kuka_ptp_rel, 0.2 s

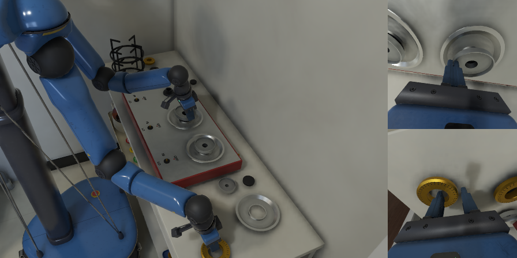R joints 55 17 83 12 -91 -54, 400 -591 22, 25 0 -97, 0 100 0, 42. L joints -39 27 84 -9 -100 36, 532 -101 119, 25 0 -97, 0 100 0, 2. Torso joints 675. Base. Camera 108 -1037 1007, 31 66 -68, 92 -40 4

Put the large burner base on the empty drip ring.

R: PTP_REL {A1 -0.01, A2 0.03, A3 -0.07, A4 -0.01, A5 0.03, A6 0.00}
L: PTP_REL {A1 0.02, A2 -0.08, A3 -0.85, A4 0.03, A5 0.90, A6 0.13}
L: GRIP(0.0)
